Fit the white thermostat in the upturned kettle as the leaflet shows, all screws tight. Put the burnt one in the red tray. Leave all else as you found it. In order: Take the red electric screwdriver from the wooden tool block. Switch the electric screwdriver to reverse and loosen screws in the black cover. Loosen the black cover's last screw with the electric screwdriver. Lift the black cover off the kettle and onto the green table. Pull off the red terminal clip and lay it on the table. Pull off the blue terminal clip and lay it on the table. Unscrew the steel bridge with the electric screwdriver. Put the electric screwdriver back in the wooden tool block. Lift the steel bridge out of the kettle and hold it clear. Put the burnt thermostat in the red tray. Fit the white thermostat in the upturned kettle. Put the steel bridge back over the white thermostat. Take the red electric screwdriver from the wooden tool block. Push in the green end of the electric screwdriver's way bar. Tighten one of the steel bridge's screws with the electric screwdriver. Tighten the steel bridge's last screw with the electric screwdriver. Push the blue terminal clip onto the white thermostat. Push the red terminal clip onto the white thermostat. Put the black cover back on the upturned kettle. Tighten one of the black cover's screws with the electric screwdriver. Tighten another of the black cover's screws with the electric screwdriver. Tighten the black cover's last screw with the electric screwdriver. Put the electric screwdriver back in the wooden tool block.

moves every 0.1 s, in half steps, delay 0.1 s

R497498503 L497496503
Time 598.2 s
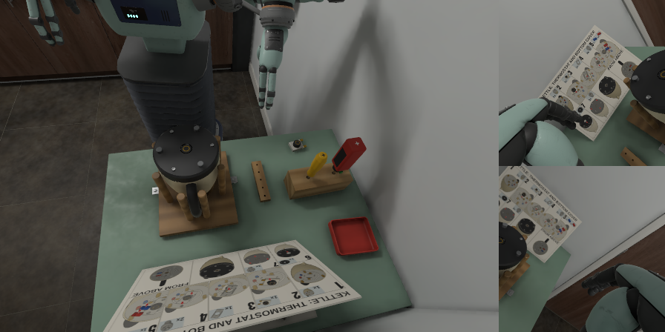C560 R418572359500600500501500400081t513490603i518589604m503590605e343532390 L513591347500600500499500600081t513510603i518411604m503410605e561568423

L498498501
R498498501
Re501494498 Le500496500
Re501490498 Le502490501
Re499488498 L499498504e502490501
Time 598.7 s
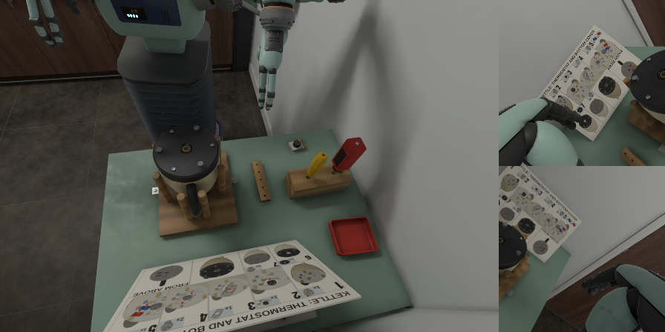C560 R418572359500600500501500400081t513490603i518589604m503590605e343531390 L513591347500600500499500600081t513510603i518411604m503410605e561568423

R497502503e499488496 Le502490501
Re501484496 Le500488500
Re501482498 L498500501e500486500
Re501480498 Le500486500
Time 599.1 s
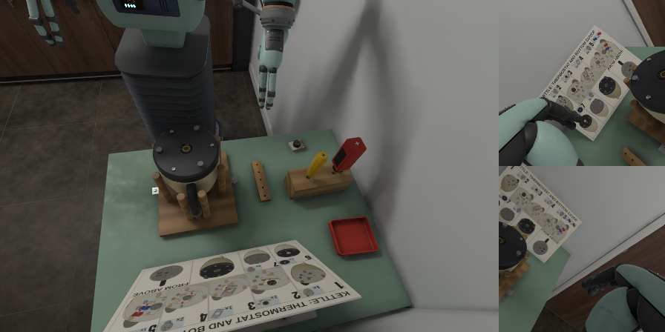C560 R418572360500600500501500400081t513490603i518589604m503590605e343528390 L513591347500600500499500600081t513510603i518411604m503410605e561565424

Re501478496 Le499484502
Re501478496 Le499482502
Re501480496 Le499484502
Re502482494 Le500488500
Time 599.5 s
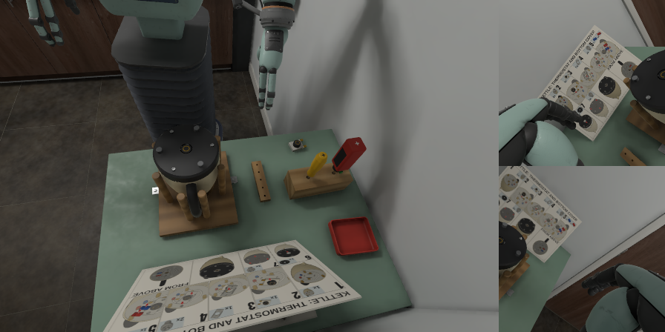C560 R418572359500600500501500400081t513490603i518589604m503590605e343522390 L513591347500600500499500600081t513510603i518411604m503410605e561560425

Re502478494 Le499486502
Re504476495 Le499484502
Re504476495 Le499484502
Re504478495 L497496503e498484501
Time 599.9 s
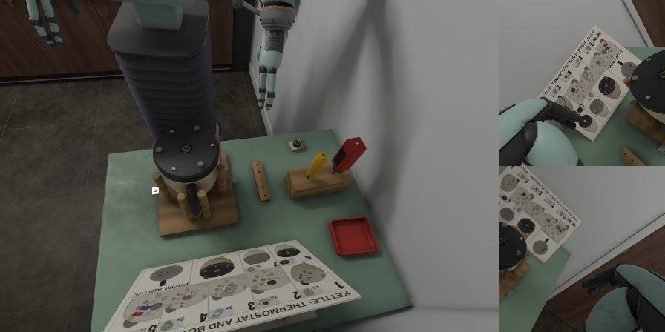C560 R418572359500600500501500400081t513490603i518589604m503590605e343517389 L513591347500600500499500600081t513510603i518411604m503410605e561556426

Re504480495 Le498484501
R497498503e504482495 Le498486501
Re504482495 Le498488501
R498496501e504484495 Le498488501
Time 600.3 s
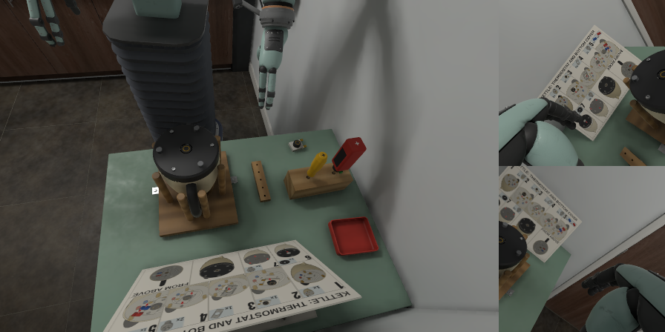C560 R418572360500600500501500400081t513490603i518589604m503590605e344512388 L513591347499600500499500600081t513510603i518411604m503410605e561552427

Re504488495 Le498490501
Re502492494 Le498494501
L499494502
R497496503e501494498 Le498496499
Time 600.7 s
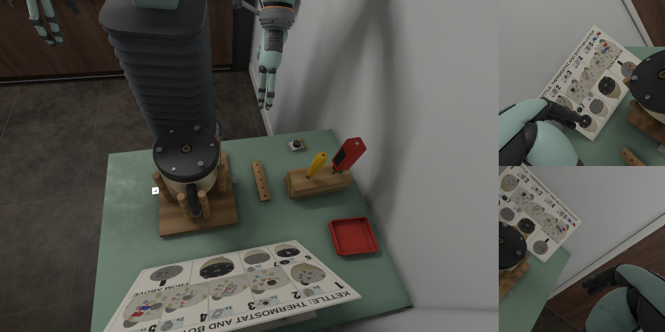C560 R418572359500600500501500400081t513490603i518589604m503590605e345509387 L513591347499600500499500600081t513510603i518411604m503410605e561550428

hold
hold
hold
hold
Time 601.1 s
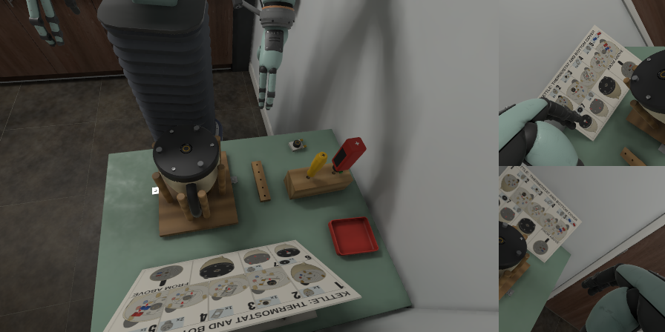C560 R418572360500600500501500400081t513490603i518589604m503590605e345508387 L513591347500600500499500600081t513510603i518411604m503410605e561549428

hold
hold
B506500504
B518499512
B530498521
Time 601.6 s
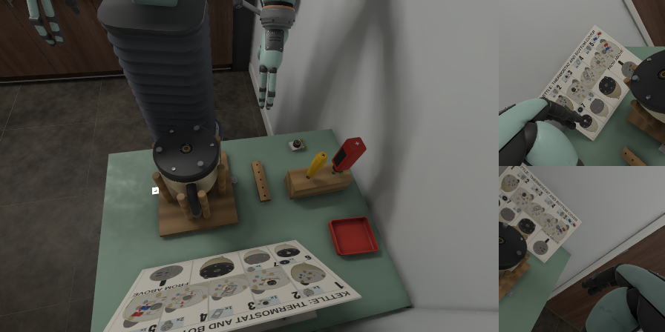C560 R418571359500600500502500400081t513490603i518589604m503590605e345508385 L514591347500600500498500600081t513510603i518411604m503410605e561549427

B541497528
B549497532
B551497534
B549497533
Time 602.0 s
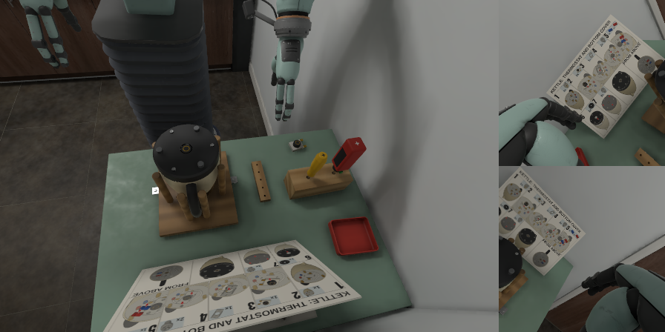C560 R426571341500600500510500400081t513490603i518589604m503590605e351509361 L522591337500600500490500600081t513510603i518411604m503410605e562550420

B543497529
B532498522
B519499513
hold
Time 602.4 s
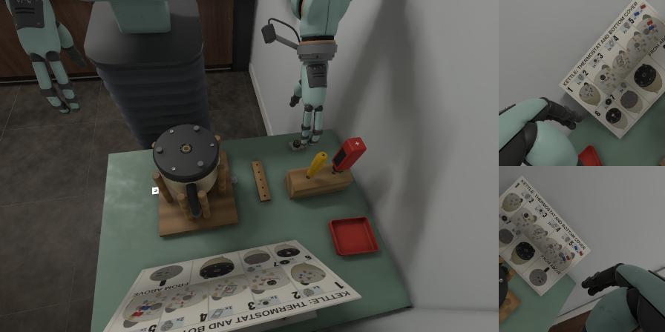C560 R436572320500600501518501402081t513490603i518589604m503590605e359508336 L532592324500600501481499598081t513510603i518411604m503410605e565549414

hold
hold
hold
hold
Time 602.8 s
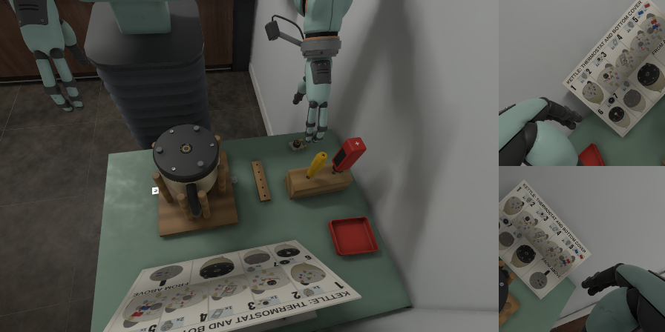C560 R437571322500600500519500402081t513490603i518589604m503590605e360508334 L533590326500600500481500598081t513510603i518411604m503410605e565549414

hold
L498498499
hold
hold
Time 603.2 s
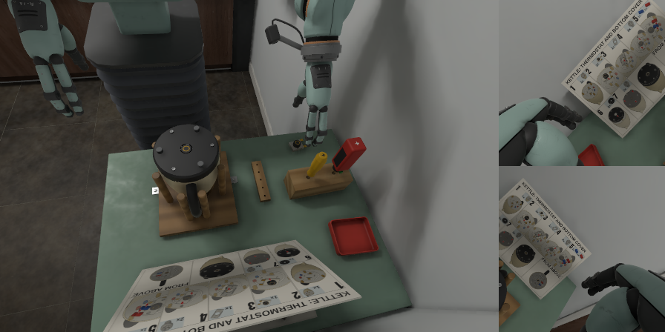C560 R437572320500600501519501402081t513490603i518589604m503590605e360508334 L533591324499600500481499598081t513510603i518411604m503410605e565549413

E496505
R497498501 E482521
E466540
E460547
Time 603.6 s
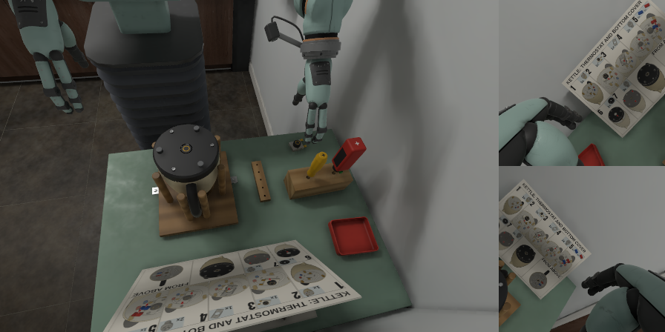C560 R437571321500600500519500402081t513490603i518589604m503590605e360508334 L533591326500600500481500598081t513510603i518411604m503410605e565549413

E470536
hold
L497496503
hold
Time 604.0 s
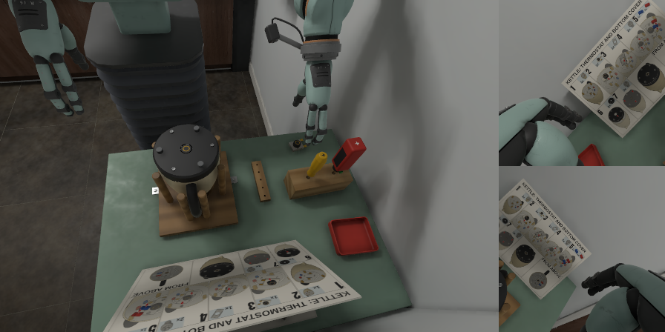C560 R437572320500600500519500402081t513490603i518589604m503590605e360508334 L533591325500600500481500598081t513510603i518411604m503410605e565549413

hold
hold
hold
Rt500502501i500498501m500497500 L510502503t500498501i500502501m500503500
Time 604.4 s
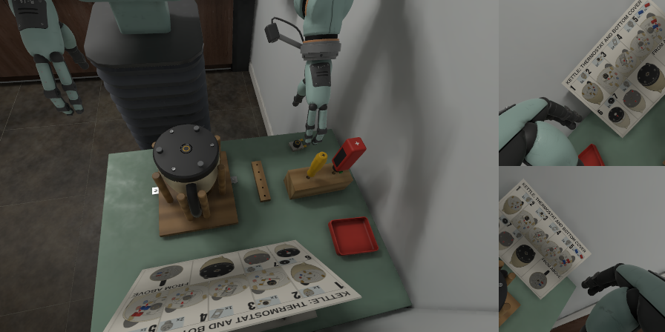C560 R437572320500600500519500402081t513490603i518589604m503590605e360508334 L533591325500600500481500598081t513510603i518411604m503410605e565549413

Rt500505501i500495501m500495500 L525510507t500492501i500508501m500508500
Rm500495500 L547520512t500489501i500511501m500512500
Rt500505500i500495500m500495500 L569532514500498500500t500488500i500511500m500512500
Rt500506500i500495500m500495500 L581538516t500495500i500502500m500501500
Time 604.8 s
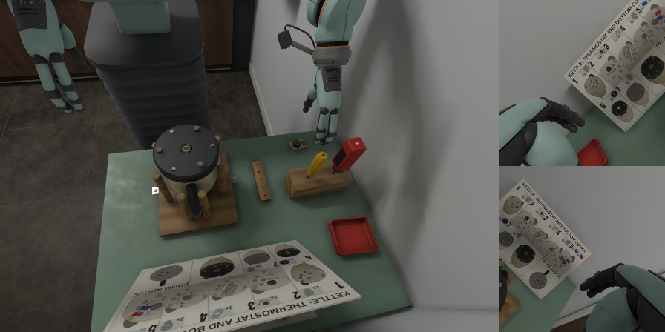C560 R437572320500600500519500402078t513494604i518584605m503585605e360508334 L541595326499600500481500598069t513501605i518421606m504420605e565549417

Rt500506500i500495500m500495500 L583538515499498498500t500499500i500501500m500501500
Rt500506500i500495500m500495500 L583540515t500497500i500501500m500501500
Rt500506500i500495500m500495500 L583538516499498498500t500490500i500507500m500505500
Rt500506500i500495500m500495500 L581536516t500498500i500501500m500502500
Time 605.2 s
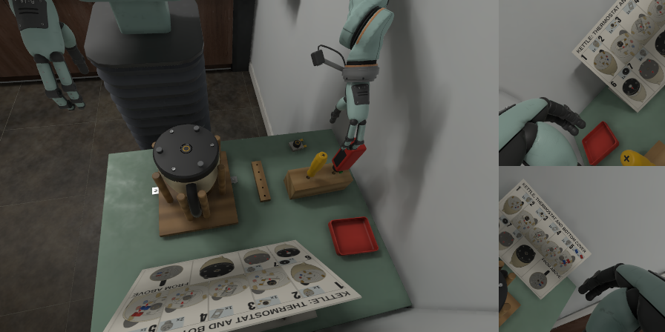C560 R437572320500600500519500402064t513501604i518578605m504579605e360508334 L560605329500600500479500598061t513497605i518424605m504423605e566548424

Rt500506500i500495500m500495500 L573534514498498499500t500497500i500502500m500502500
Rt500506500i500495500m500495500 L553524512t500504500i500499500
Rt500505500i500495500m500495500 L533512510501498498500
Rt500505500i500495500m500495500 L513504504
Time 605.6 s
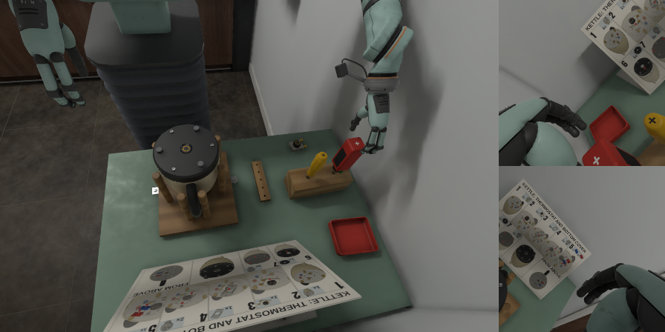C560 R437572320500600500519500402051t513508604i518571605m504573605e360508334 L575612332500600499478501598056t513494605i518426606m504425605e566550426

Rt500505500i500495500m500495500
Ri500495500m500495500
Rt500504500i500495500m500495500
Rt500504500i500495500m500495500
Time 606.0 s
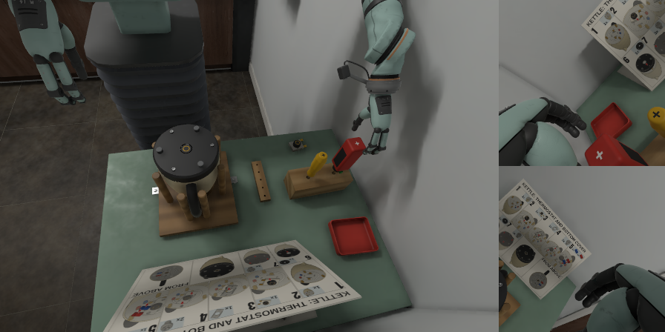C560 R437572320500600500519500402040t513513604i518565605m504567605e360508334 L576613332500600500478501598058t513496605i518426606m504426605e566551426

Ri500495500m500495500
R497496503t500504500i500495500m500495500 L497494503
R494494505t500504500i500495500m500495500 L495492503
Rt500504500i500495500m500495500 L495494503
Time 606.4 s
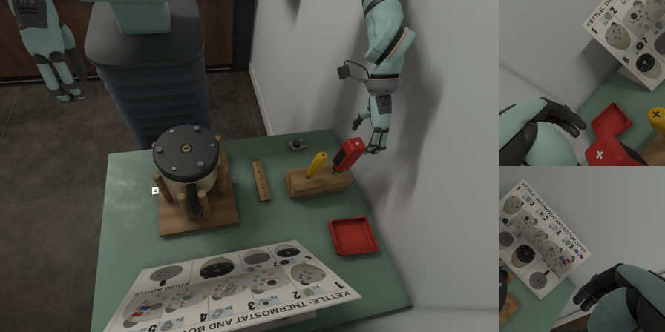C560 R437571320500600500519500402030t513517604i518559605m504561605e360508334 L576612332500600500478501597058t513496605i518426606m504426605e566551426

Rt500504500i500495500m500495500
Rt500504500i500495500m500495500
Rt500504500i500495500m500495500
Rt500504500i500495500m500495500
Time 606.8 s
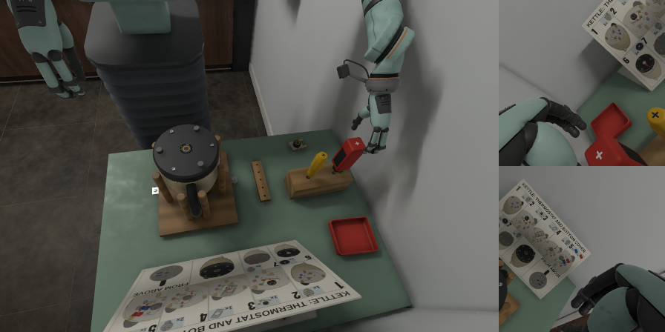C560 R436571321500600500519500402020t513522604i518553605m504555605e360508334 L576612332500600500478501597058t513496605i518426606m504426605e566550427

Rt500504500i500495500m500495500
Rt500504500i500494500m500495500
Rt500505500i500494500m500495500
Rt500505500i500494500m500495500
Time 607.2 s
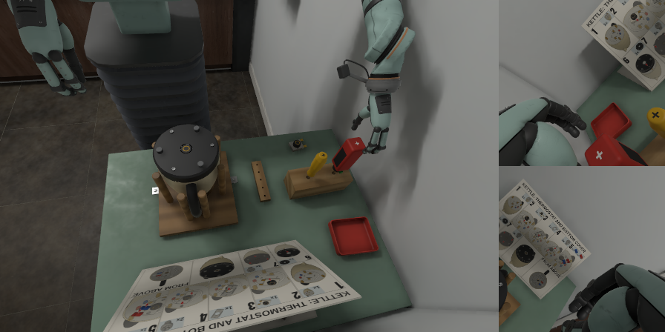C560 R437571321500600500519500402009t513526604i518547606m504549605e360508334 L576612332500600500478501597058t513496605i518426606m504426605e566550427

Rt500505500i500495500m500495500 L498498501
Rt500505500m500495500 L498508501
Rt499505500 L498520501
Rt499505500 L498534501
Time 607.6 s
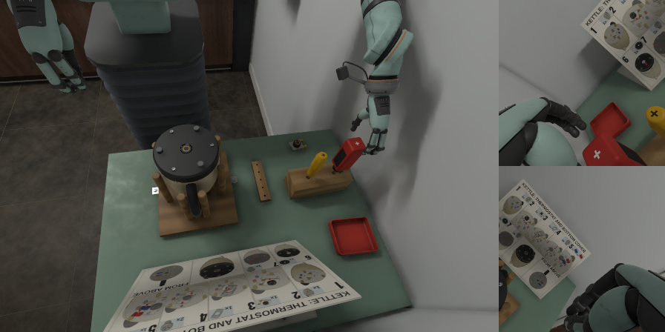C560 R436571321500600500519500402000t513532605i518542605m504543606e360508334 L576614332500600500478501598058t513496605i518426606m504426605e566551426

Rt500502499i500498499m500499499 L499542502498502499500
Rt501507497i500495498m500498498 L497544503
Rt501505498i500496499m500499499 L497540503500500500500
Rm500499500 L498528501
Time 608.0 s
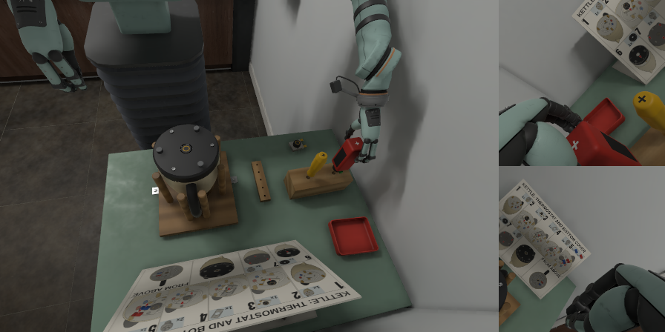C560 R437571321500600500519500402000t513534604i518542605m504541604e360508334 L576624332500600499479501598058t513496605i518426606m504426605e565557426

L498516501
hold
hold
Lt500499500m500501500
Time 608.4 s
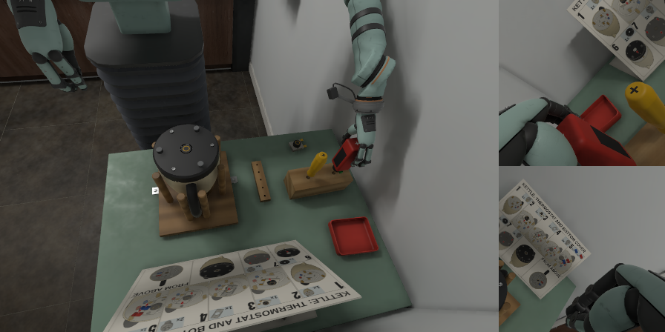C560 R436571321500600500519500402000t513534604i518542605m504541605e360508334 L576628332500600499479501598058t513496605i518426606m504426605e564561425

Lt500495500i500504500m500505500
hold
Li500504500m500505500
Lt500496500i500504500m500505500
Lt500496500i500505500m500505500
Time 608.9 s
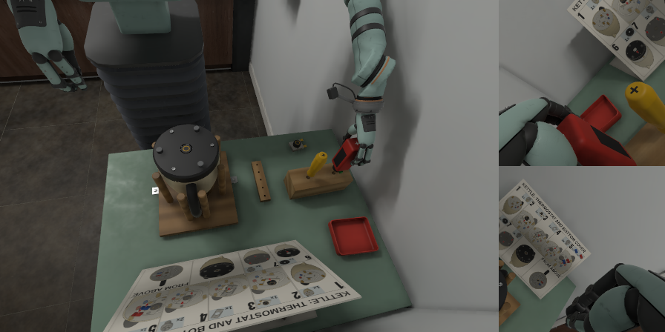C560 R437571321500600500519500402000t513534604i518542605m504541605e360508334 L576628332500600499479501598049t513492605i518430606m504431605e564561425

Lt500496500m500505500
Lt500496500i500505500m500505500
Lt500496500i500505500m500501500
Lt500501500i500506500
Lt500492499i500505499m500503499
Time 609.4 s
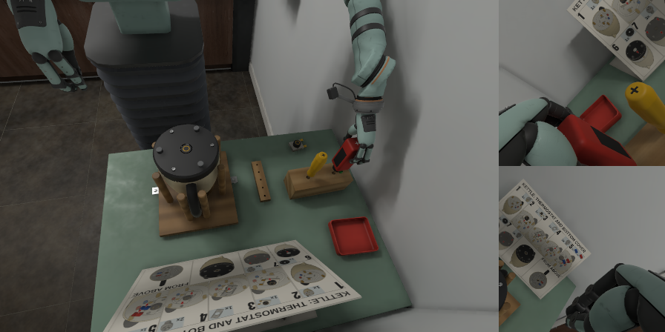C560 R437571320500600500519500402000t513534604i518542605m504541605e360508334 L576628332500600499479501598040t513488605i518435606m504436606e564561425

Lt501479496i500512497m500508498
Lt503467490i499519495m500511497
Rt500504499i499498499 Lt503466489i499521494m500512497
Lt503466488i499522493m500513496
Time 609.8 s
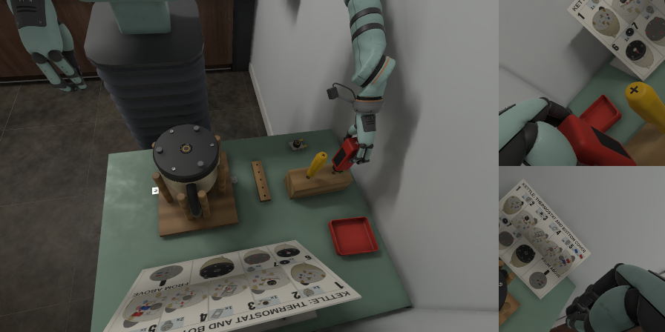C560 R437571321500600500519500402000t513534604i518542605m504541605e360508334 L576628332500600499479501598036t513486604i518437605m504437605e564561425

Rt500504499 L498496501
hold
hold
R499500504501500498500
R506506508506500495500t501504499i501500500
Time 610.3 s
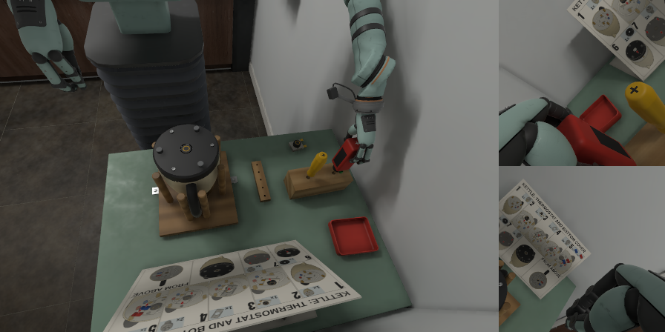C560 R436571321500600500519500402000t512533605i517540605m504541605e360508334 L576628332500600499479501598036t513485604i517437605m503437605e564561425

R518514518514502489500e508510494
R533522531520502481500e513514491
R545528545529504473500e514524488
R553532560541508466500t500503499i500501500e515532486
